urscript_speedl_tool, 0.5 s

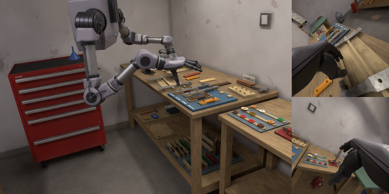R 169 330 1073, 55 83 10, 83 -56 1, 96, tips 15 -12 123, 26 105 124, 5 106 125, -16 106 122, -40 102 103. L 168 520 1838, 0 100 -1, -24 1 97, 35, tips 15 -22 124, 23 -72 125, 5 -72 125, -11 -40 66, -27 -38 59. Base. Camera 606, -3 36 93, 100 8 0

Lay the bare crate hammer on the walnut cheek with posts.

speedl(in_tool([0.000, 0.000, 0.000, 0.00, 0.00, 0.00]), a=5) # right
rq_move(0) # right
set_thumb([0.000, 0.000, 0.000]) # right
set_index([0.000, 0.000, 0.000]) # right
set_middle([0.000, 0.000, 0.000]) # right
set_ring([0.000, 0.000, 0.000]) # right
set_little([0.000, 0.000, 0.000]) # right
speedl(in_tool([0.037, 0.127, 0.033, -0.02, -0.01, 0.04]), a=5) # left
rq_move(161) # left
set_thumb([0.000, 0.000, 0.000]) # left
set_index([0.000, 0.000, 0.000]) # left
set_middle([0.000, 0.000, 0.000]) # left
set_ring([0.000, 0.000, 0.000]) # left
set_little([0.000, 0.000, 0.000]) # left
set_base([0.000, 0.000, 0.000])
